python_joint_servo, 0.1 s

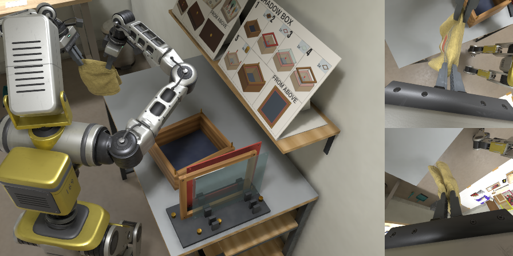R joints 104 27 -76 86 -67 90 -26, 454 -31 1129, 0 39 -92, -100 0 0, 7. L joints 126 35 -107 89 -47 77 -40, 455 85 1129, 0 -39 -92, -100 0 0, 8. Torso joints 388. Base. Camera -596 -531 1945, 69 12 -72, 17 -98 0
right.servo_j([1.822, 0.476, -1.328, 1.504, -1.177, 1.573, -0.447])
right.gripper.move(0.007)
left.servo_j([2.191, 0.609, -1.867, 1.549, -0.817, 1.350, -0.698])
left.gripper.move(0.008)
torso.move(0.388)
base.move(0.000, 0.000, 0.000)

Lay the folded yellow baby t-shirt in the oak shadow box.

right.servo_j([1.823, 0.477, -1.329, 1.508, -1.179, 1.571, -0.436])
right.gripper.move(0.005)
left.servo_j([2.190, 0.609, -1.865, 1.549, -0.817, 1.351, -0.702])
left.gripper.move(0.004)
base.move(0.000, 0.000, -0.126)
